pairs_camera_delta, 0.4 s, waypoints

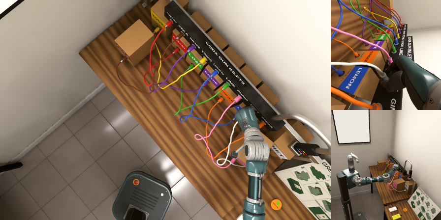R 357 9 1069, 51 -34 79, -62 -78 6, 4, tips 18 32 124, 16 57 125, 6 45 63, -10 43 56, -22 42 51. Base. Camera 1338, 1 -9 -100

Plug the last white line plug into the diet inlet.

position x=+4 y=+0 z=-2 rotation rx=+0.2 ry=+0.1 rz=+0.2 grip=-4 thumb thumb_x=+4 thumb_y=+35 thumb_z=-17 index index_x=+6 index_y=-32 index_z=-18 middle middle_x=+0 middle_y=+0 middle_z=+0 ring ring_x=+0 ring_y=+0 ring_z=+0 little little_x=+0 little_y=+0 little_z=+0 | base forward=+0 left=+0 turn_left=+0.0
